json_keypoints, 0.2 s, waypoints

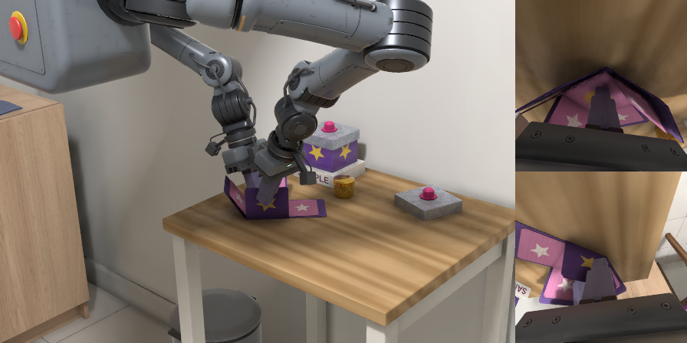R 380 -53 64, -1 43 -90, -100 -3 0, 0. L 435 22 19, 1 -38 -93, 100 2 0, 0. Base. Camera -596 -1114 708, 62 69 -38, 73 -68 -4
{"right": {"points": [381.8, -104.0, 172.8, 390.4, -52.3, 64.4, 370.4, -52.8, 64.4]}, "left": {"points": [433.9, 67.5, 129.9, 444.9, 22.3, 18.8, 425.0, 21.8, 18.8]}, "base": [0.0, 0.0, 0.000]}

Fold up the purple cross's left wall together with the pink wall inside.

{"right": {"points": [400.2, -82.7, 167.8, 408.9, -31.2, 59.4, 388.7, -31.7, 59.4]}, "left": {"points": [431.3, 68.7, 123.7, 443.0, 24.2, 12.5, 422.9, 23.6, 12.4]}, "base": [-0.1, -0.1, 0.000]}
